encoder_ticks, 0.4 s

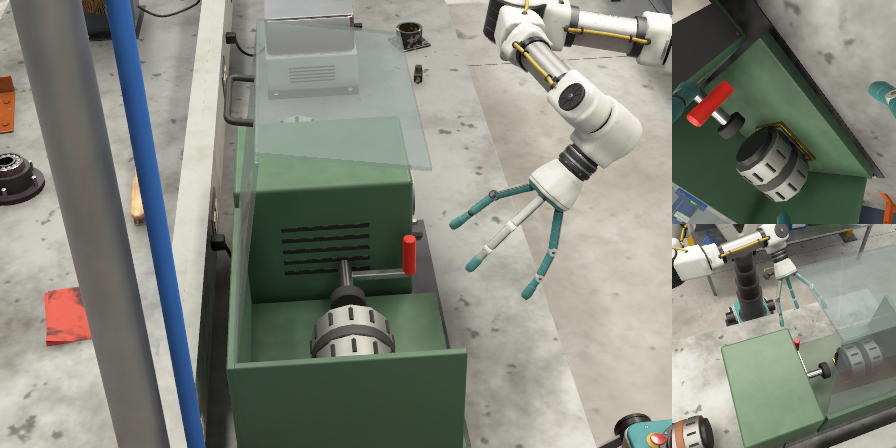R joints 101 19 -88 118 -124 89 166, 531 92 1060, 68 14 -72, -33 93 -13, 175, tips 0 -96 200, 83 48 200, -83 48 200. Torso joints 357. Camera 861 1390 2116, -5 -80 -59, -99 10 -4
3198,2263,1052,3385,636,3056,3942,175,0,-96,200,83,48,200,-83,48,200,357

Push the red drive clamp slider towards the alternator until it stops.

3151,2269,1015,3264,583,2954,3858,175,0,-96,200,83,48,200,-83,48,200,361
